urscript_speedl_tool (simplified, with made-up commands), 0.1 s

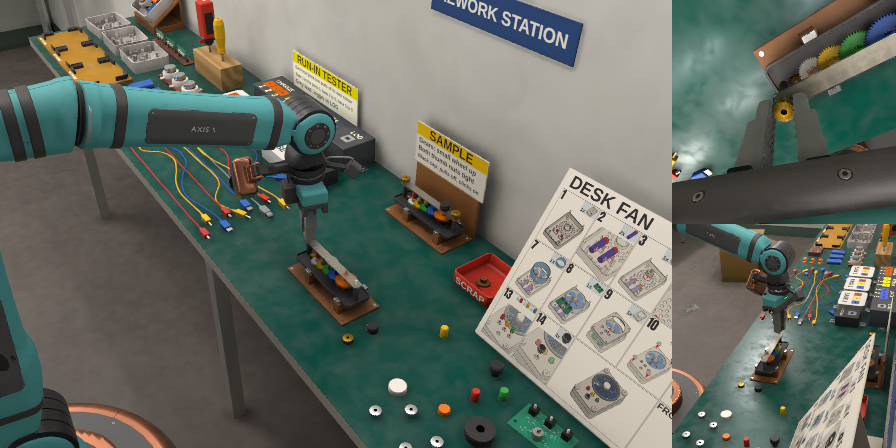R -53 748 984, 0 100 0, 30 0 -95, 17. Camera 1639, 0 60 80, 100 0 0

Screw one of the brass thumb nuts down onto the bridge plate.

speedl(in_tool([-0.001, 0.000, 0.012, 0.00, 0.00, 0.00]), a=5)
rq_move(255)
